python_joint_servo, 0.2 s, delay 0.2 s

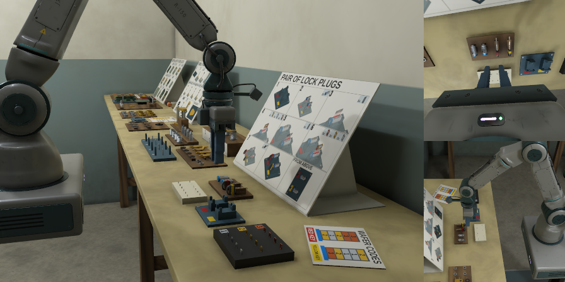R joints -3 20 -12 120 7 40 -13, 472 -52 88, -1 0 -100, 0 -100 0, 19. Torso joints 502. Camera 205 -948 331, 27 94 -22, 96 -27 0
arm.servo_j([-0.056, 0.356, -0.215, 2.102, 0.120, 0.704, -0.235])
arm.gripper.move(0.019)
torso.move(0.502)

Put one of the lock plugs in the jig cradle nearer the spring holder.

arm.servo_j([-0.087, 0.470, -0.185, 2.030, 0.147, 0.657, -0.193])
